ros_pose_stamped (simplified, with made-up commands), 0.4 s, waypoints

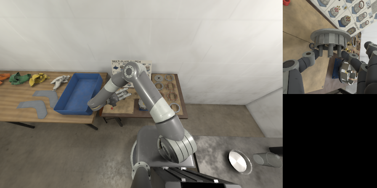R 481 355 96, 61 -51 -61, 16 -67 72, 54, tips 0 -40 175, 30 96 176, 0 38 178, -30 94 176. Camera 11 159 874, 55 1 -84, 3 -100 0
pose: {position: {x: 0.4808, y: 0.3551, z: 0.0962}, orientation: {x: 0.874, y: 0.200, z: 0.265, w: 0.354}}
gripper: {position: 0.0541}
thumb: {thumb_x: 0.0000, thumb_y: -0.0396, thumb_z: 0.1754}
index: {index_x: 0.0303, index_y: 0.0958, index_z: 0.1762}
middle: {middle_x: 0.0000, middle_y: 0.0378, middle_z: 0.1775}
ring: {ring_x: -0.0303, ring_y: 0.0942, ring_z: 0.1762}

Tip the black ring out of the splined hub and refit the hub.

pose: {position: {x: 0.4764, y: 0.3279, z: 0.1175}, orientation: {x: 0.897, y: 0.253, z: 0.118, w: 0.342}}
gripper: {position: 0.0403}
thumb: {thumb_x: 0.0000, thumb_y: -0.0160, thumb_z: 0.1694}
index: {index_x: 0.0303, index_y: 0.0955, index_z: 0.1763}
middle: {middle_x: 0.0000, middle_y: 0.0019, middle_z: 0.1664}
ring: {ring_x: -0.0303, ring_y: 0.0941, ring_z: 0.1763}
